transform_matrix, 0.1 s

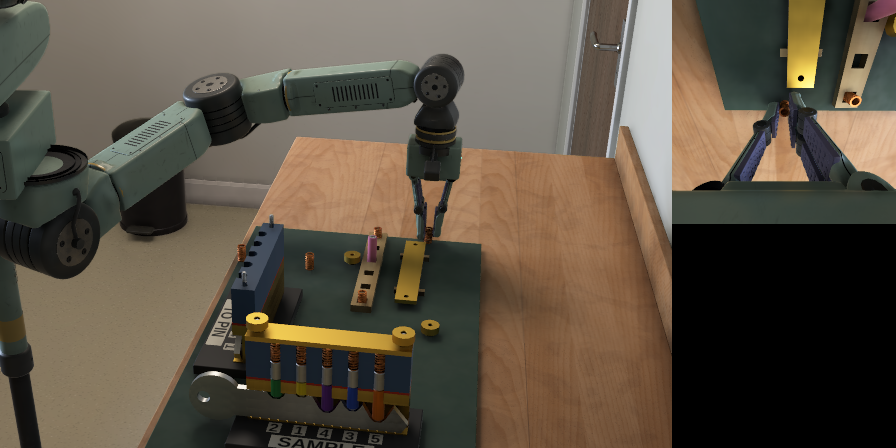R 786 213 44, 0 0 -100, -99 15 0, 12. Base. Camera 616 -1220 744, 1 90 -44, 100 0 2
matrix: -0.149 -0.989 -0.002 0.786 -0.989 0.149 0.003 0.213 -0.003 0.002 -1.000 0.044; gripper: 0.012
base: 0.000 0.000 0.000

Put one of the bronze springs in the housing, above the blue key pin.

gripper: 0.009
